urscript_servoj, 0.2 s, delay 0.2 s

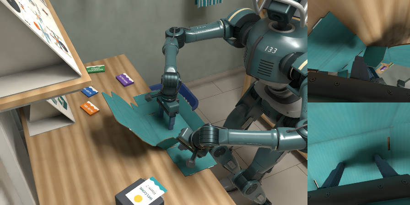R joints 86 16 -92 79 -97 84 -118, 525 -38 876, 9 0 -100, 2 -100 0, 79. L joints 87 46 -93 81 -59 60 -120, 557 159 919, 10 -62 -78, 56 -61 56, 0. Torso joints 346. Base. Camera 996 892 1840, -31 -70 -64, -91 42 -2
servoj([1.5074, 0.2774, -1.6016, 1.3704, -1.6971, 1.4712, -2.0611]) # right
rq_move(72) # right
servoj([1.5199, 0.8109, -1.6226, 1.4087, -1.0366, 1.0414, -2.0890]) # left
rq_move(255) # left
set_torso([0.346])
set_base([0.000, 0.000, 0.0000])

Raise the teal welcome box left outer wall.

servoj([1.4995, 0.2768, -1.6092, 1.3675, -1.7001, 1.4671, -2.0670]) # right
rq_move(71) # right
servoj([1.6794, 1.0648, -1.7535, 1.9708, -1.4198, 1.0089, -1.8344]) # left
rq_move(253) # left
set_torso([0.342])
set_base([0.000, 0.000, 0.0001])
